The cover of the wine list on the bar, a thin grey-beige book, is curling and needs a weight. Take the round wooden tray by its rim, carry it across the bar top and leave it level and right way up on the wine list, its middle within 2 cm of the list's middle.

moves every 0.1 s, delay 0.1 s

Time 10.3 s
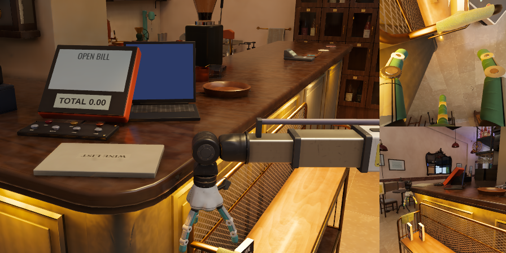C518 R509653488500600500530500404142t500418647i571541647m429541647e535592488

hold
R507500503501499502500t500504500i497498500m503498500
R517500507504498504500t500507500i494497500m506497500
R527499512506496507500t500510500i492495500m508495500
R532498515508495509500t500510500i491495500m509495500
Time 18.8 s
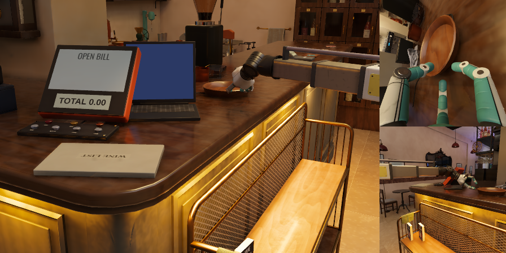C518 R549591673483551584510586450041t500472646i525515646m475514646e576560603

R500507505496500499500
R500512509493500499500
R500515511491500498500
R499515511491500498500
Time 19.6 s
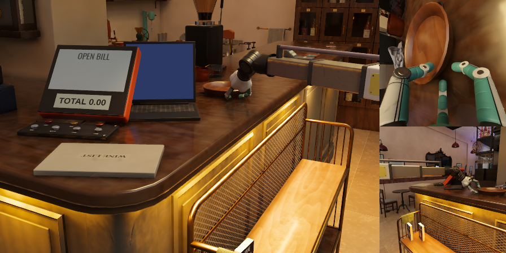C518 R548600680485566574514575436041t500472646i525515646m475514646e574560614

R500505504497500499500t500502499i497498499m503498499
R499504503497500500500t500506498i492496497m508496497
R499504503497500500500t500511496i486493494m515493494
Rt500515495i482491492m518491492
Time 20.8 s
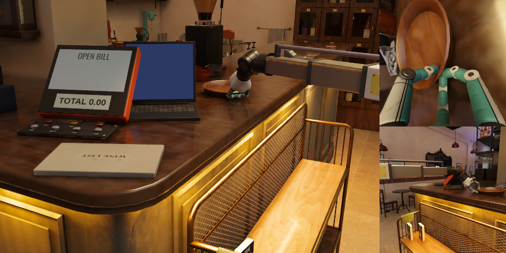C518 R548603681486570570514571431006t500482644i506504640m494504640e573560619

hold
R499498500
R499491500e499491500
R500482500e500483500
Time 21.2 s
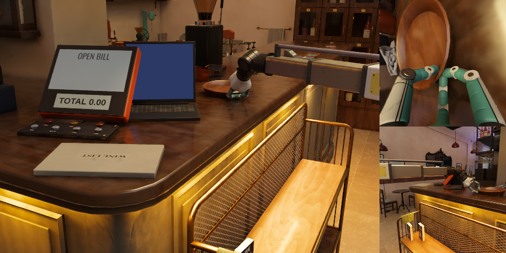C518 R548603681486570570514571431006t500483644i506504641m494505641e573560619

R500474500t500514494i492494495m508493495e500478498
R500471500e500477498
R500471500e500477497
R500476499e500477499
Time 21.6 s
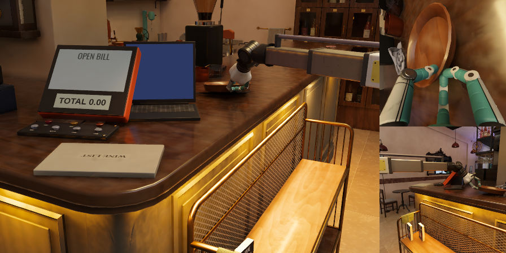C518 R548593681486570570514571431007t500481646i506505641m494506641e573551619

R501484499e500485500
R500493500501500500500
hold
hold
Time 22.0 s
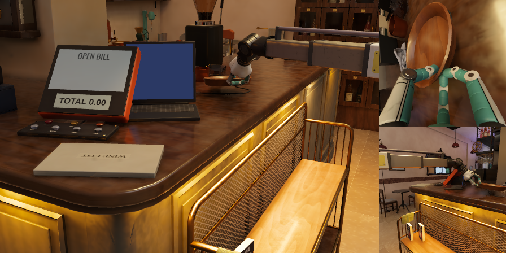C518 R548588681486571569515571431007t500482646i506505641m494506641e573544619

hold
R502498494
R504498489
R506498483
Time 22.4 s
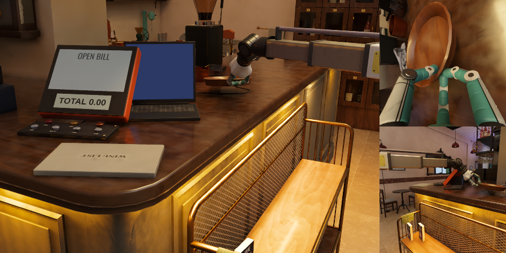C518 R548588680486571569515571431007t500482646i506505641m494506641e573545618

R507498478502499500500
R509498472
R510498466501499501500
R510497460501498501500
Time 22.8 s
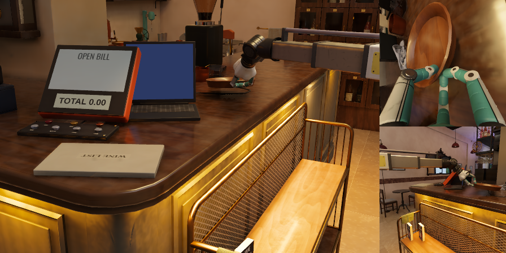C518 R551588670485570570515571432007t500482646i506505641m494506641e576545609

R509497454502497500500
R508496449502497500500
R507496447502497501500
R505496446502496501500
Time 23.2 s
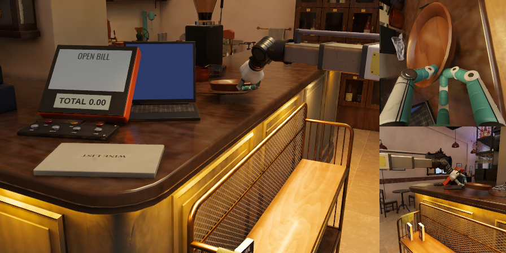C518 R555587650482569570518572433007t500482646i506506641m494506641e583545592

R503496446502496500500
R501496446502495500500
R499496446502495501500
R497496447502494501500
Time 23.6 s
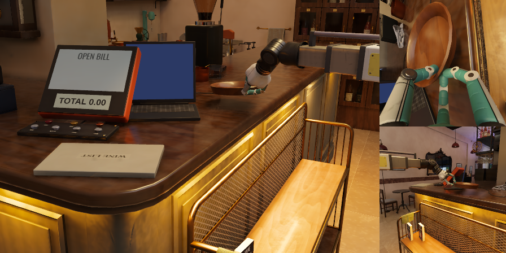C518 R555586625476567570522574436007t500482646i506506641m494506641e589545565

R495496447502494501500
R492496447502493500500
R490497447502492500500
R488497448501492501500
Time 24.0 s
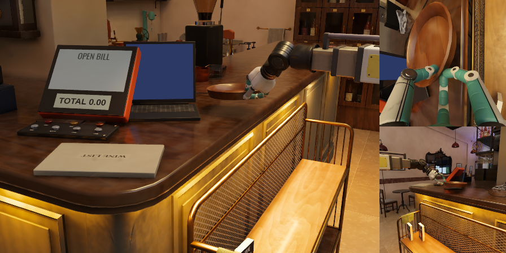C518 R553586605471566569527575440007t500482646i506506641m494506641e592545550

R487498448501492501500
R485498449501491500500
R482498450501491500500
R480499451500491501500
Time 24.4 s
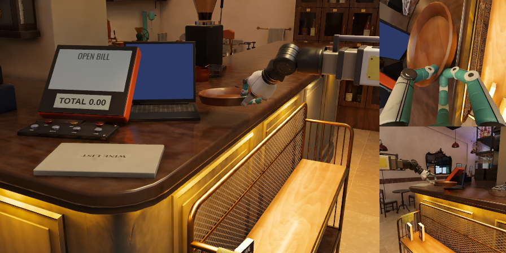C518 R545585581461565565535576445007t500482646i506506641m494506641e592545529

R478499452500490501500
R477498453500490500500
R475498453501490500500
R472499454501490501500
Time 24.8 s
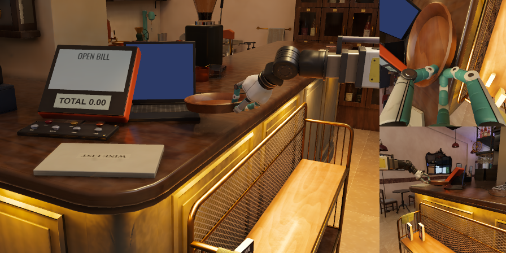C518 R537585563454566560542575449007t500482646i506506641m494506641e590545520

R471499456500490501500
R469499458500490501500
R468498458501491501500
R466498459501491501500
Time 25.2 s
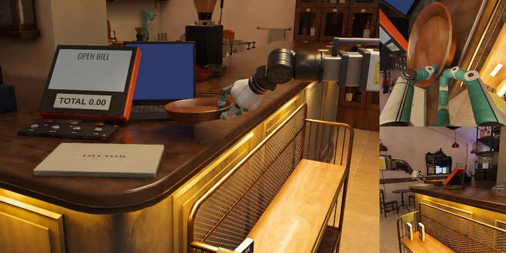C518 R524585544446566552548575455007t500482646i506506641m494506641e583545508

R473499468500493501500
R487499485500496501500
R498498497
hold
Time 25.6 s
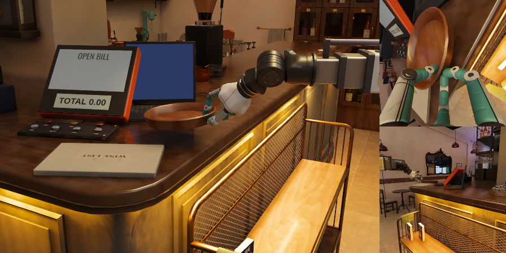C518 R515586533442566548552575459007t500482646i506505642m495507641e576545500

hold
hold
hold
hold
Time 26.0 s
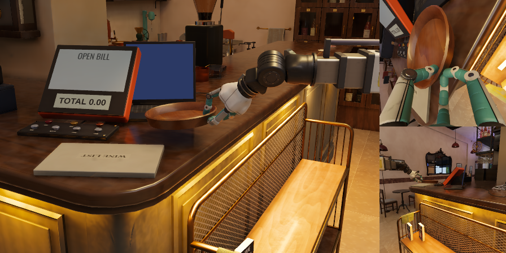C518 R515585533442566548552575459007t500482646i506505641m495506641e576545501

hold
hold
R497498497501499501500
R493498493
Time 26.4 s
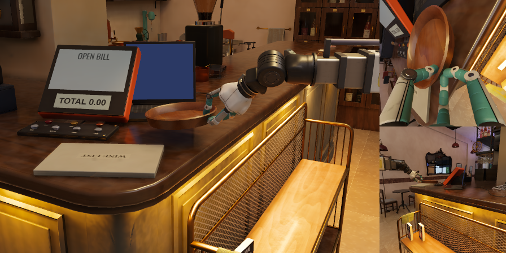C518 R515585533442566548552575459007t500482646i506505641m495506641e576545501

R487498488500498502500
R483498485500497502500
R480498482500496502500
R478498481499495502500
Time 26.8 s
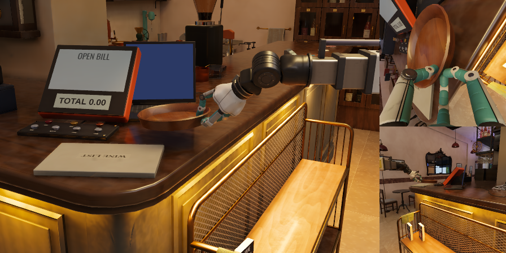C518 R508585527439566545553576461007t500482646i506506641m495506641e570545497

R477498480499495503500
R477497480499496503500
R477498480500496502500
R477498480500496501500
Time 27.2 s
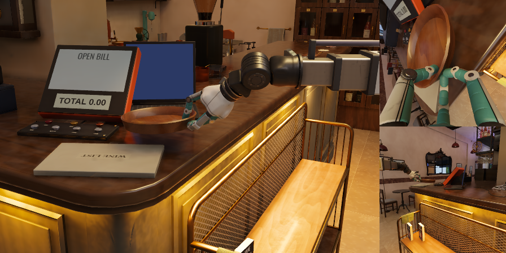C518 R499585519436565540553576462007t500482646i506506641m495506641e565545494

R477498480500496501500
R477498480500496501500
R477498480501496501500
R477498480501496501500
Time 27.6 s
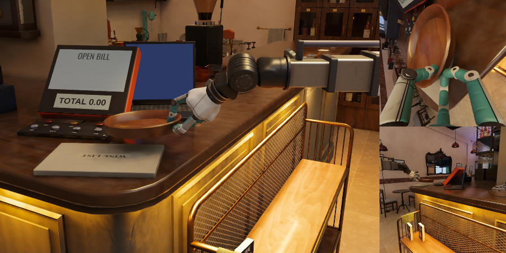C518 R489585511433565536555576465007t500482646i506506641m495506641e556545489

R477498480501497501500
R478498480500497501500
R477498480500496501500
R478498481500496501500
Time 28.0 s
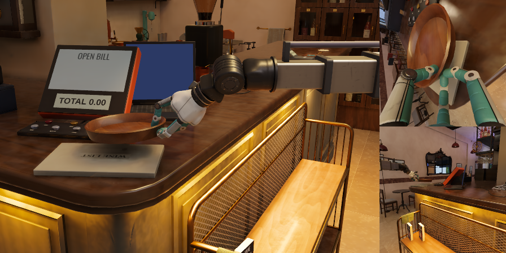C518 R479585502432565533557576468007t500482646i506506641m495506641e547545483

R479498482500497501500
R481498483500498502500
R485498487501498502500
R490498492
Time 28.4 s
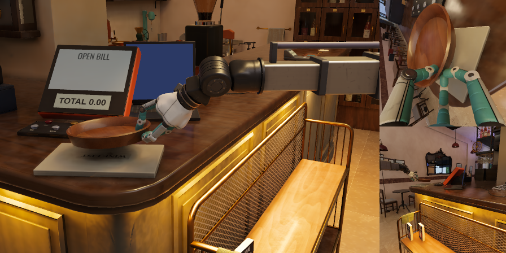C518 R470585494430565530558576470007t500482646i506506641m495506641e539545479

R495498496500499501500
R499497498
hold
hold
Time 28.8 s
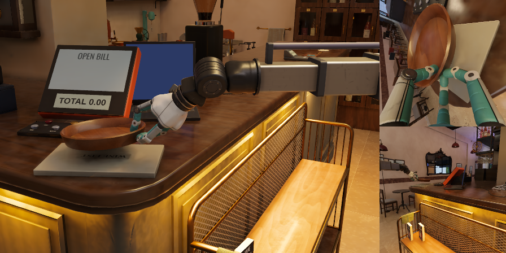C518 R468585493430565529558576471007t500482646i506506641m495506641e537545477

R501499500501500501500
hold
R500500500
R500507500e500508500
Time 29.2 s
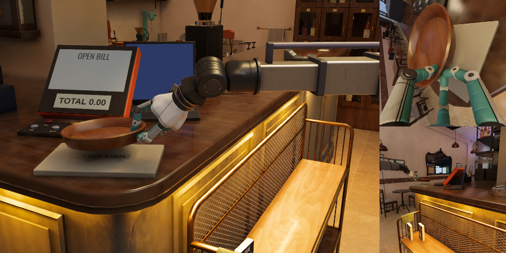C518 R468585493430565529558576471007t500482646i506506641m495506641e537545477

R500516500e500517500
R500522500e500522500
R501524500e500523500
R501522500e501523500
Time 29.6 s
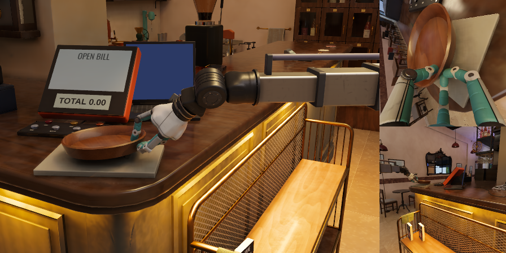C518 R468593493430565529558576471007t500482646i506506641m495506641e537551477

R501516500e501517499
Re500508500
hold
hold
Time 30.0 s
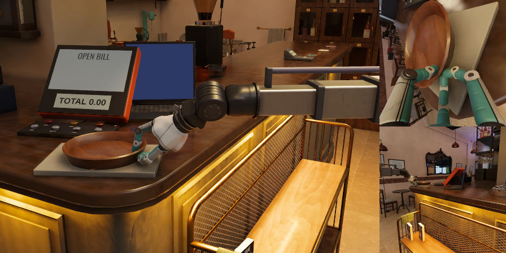C518 R468598493430565530558576471007t500483646i506506641m495506642e537559477

hold
hold
R500499500500500500500t500512494i494494496m505494496
Rt500503498i504500501m495499501
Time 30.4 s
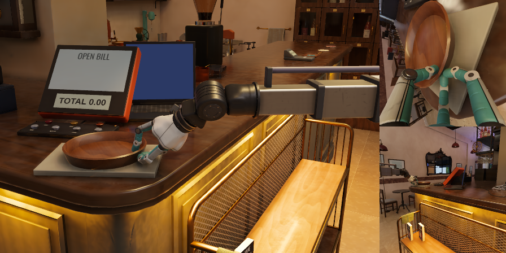C518 R468598493430565530558576471007t500483646i506506641m495506642e537558477

R501499500t500492500i515506504m484506504
Rt500489500i519509505m481508505
R501498499t500489500i516508504m481508504
R501498499500500501500t500494501m491505502
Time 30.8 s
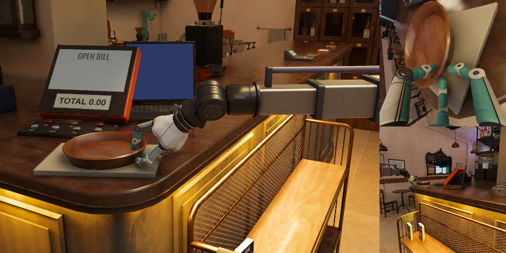C518 R468598493430565530558576471031t500474646i519510645m480511645e537558477

R501498500t500498501i506505502m495503501
R501498500501500502500i505505502
R502496499501500503500t500501500m498502501
R503494498501500504500i503504501m500501500
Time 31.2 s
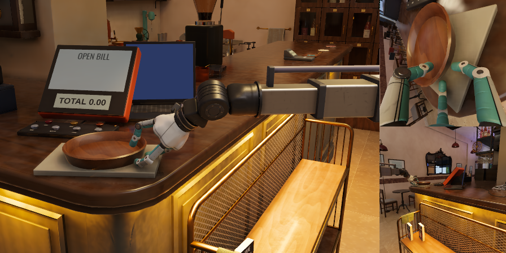C518 R469597493429563530557577472044t500470647i526514647m474515647e538558477

R505492498502500505500i501501500m501500500
R506490497503500505500i499499500
R510489495503500506500i498498499m501499500
R515488493503500507500
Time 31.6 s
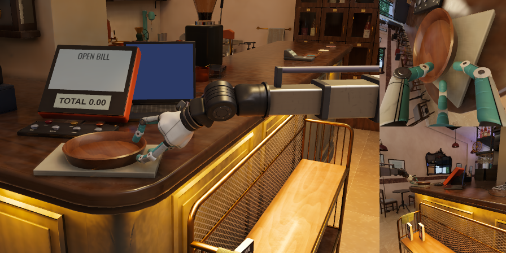C518 R471593491424557532551582474044t500471647i527516647m474515647e542558475

R522488490503500507500
R528489487502500506500
R534492484502500505500
R537495484
